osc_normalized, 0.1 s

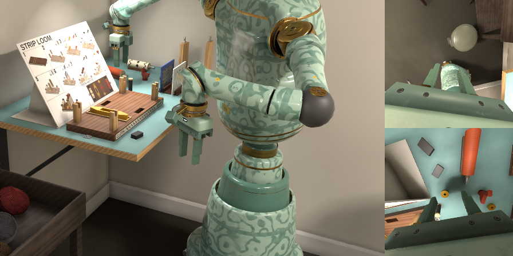R 343 -572 100, -1 1 -100, -72 -69 0, 58. L 431 325 125, 0 0 -100, 25 -97 1, 43. Base. Camera 957 1424 741, -40 -82 -40, -91 40 7

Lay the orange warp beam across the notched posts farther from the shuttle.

[-0.010, -0.141, -0.039, -0.004, -0.002, -0.071, -0.06, 0.000, 0.000, 0.000, 0.000, 0.000, 0.000, 0.22, 0.000, 0.000, 0.000]
